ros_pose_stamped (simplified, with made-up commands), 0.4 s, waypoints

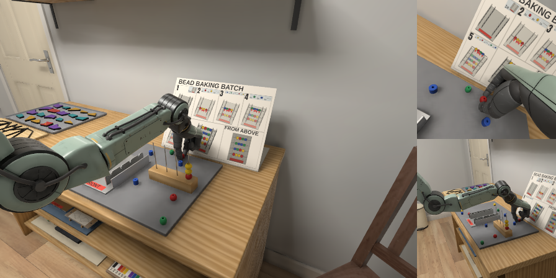R 734 -129 791, 3 17 -98, 99 -17 0, 5, tips 20 38 149, 21 72 150, 8 52 87, -13 48 77. Base. Camera 90 -430 1208, 85 27 -45, 30 -95 1
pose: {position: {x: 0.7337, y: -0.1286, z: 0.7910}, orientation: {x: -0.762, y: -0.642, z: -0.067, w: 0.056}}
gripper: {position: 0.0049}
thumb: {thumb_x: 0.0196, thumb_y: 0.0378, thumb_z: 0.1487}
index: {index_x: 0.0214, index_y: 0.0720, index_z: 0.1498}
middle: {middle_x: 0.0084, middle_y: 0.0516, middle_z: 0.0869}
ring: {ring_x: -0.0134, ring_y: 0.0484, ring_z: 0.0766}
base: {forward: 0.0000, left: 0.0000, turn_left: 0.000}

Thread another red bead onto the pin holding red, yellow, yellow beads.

pose: {position: {x: 0.7266, y: -0.1436, z: 0.8156}, orientation: {x: -0.761, y: -0.642, z: -0.067, w: 0.056}}
gripper: {position: 0.0000}
thumb: {thumb_x: 0.0197, thumb_y: 0.0443, thumb_z: 0.1469}
index: {index_x: 0.0220, index_y: 0.0675, index_z: 0.1486}
middle: {middle_x: 0.0084, middle_y: 0.0516, middle_z: 0.0808}
ring: {ring_x: -0.0134, ring_y: 0.0489, ring_z: 0.0716}
base: {forward: -0.0001, left: 0.0000, turn_left: 0.000}
